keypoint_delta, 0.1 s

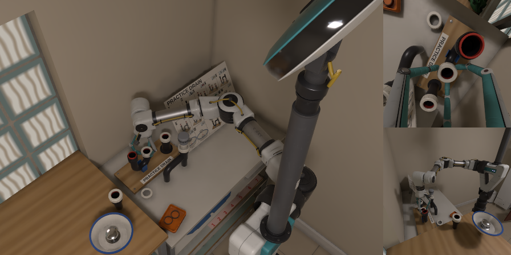R -205 1405 1015, 0 100 0, -71 0 71, 47, tips 0 -29 199, 26 15 199, -25 15 199. Base. Camera 1522, 0 77 64, 100 0 0

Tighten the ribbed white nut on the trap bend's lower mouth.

R499499500474501498528501500t500523493i472484490m528483490 B500500500
